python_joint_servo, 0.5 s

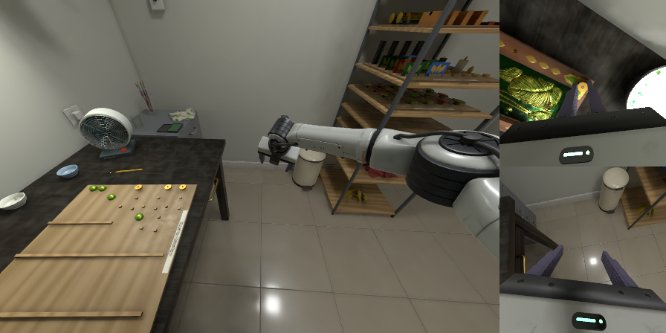R joints 92 4 -108 58 -108 59 79, 688 -21 86, 52 0 -85, -22 -97 -14, 96. L joints 98 114 -104 43 93 -83 -120, 24 818 57, 0 0 -100, 76 65 0, 23. Torso joints 298. Base. Camera 154 11 526, 75 10 -65, 14 -99 0
right.servo_j([1.601, 0.062, -1.885, 1.012, -1.882, 1.026, 1.380])
right.gripper.move(0.096)
left.servo_j([1.716, 1.991, -1.821, 0.757, 1.618, -1.450, -2.088])
left.gripper.move(0.023)
torso.move(0.298)
base.move(0.000, 0.000, 0.000)

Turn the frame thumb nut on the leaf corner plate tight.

right.servo_j([1.601, 0.063, -1.885, 1.012, -1.882, 1.026, 1.380])
left.servo_j([1.710, 2.001, -1.815, 0.779, 1.612, -1.442, -2.075])
left.gripper.move(0.038)
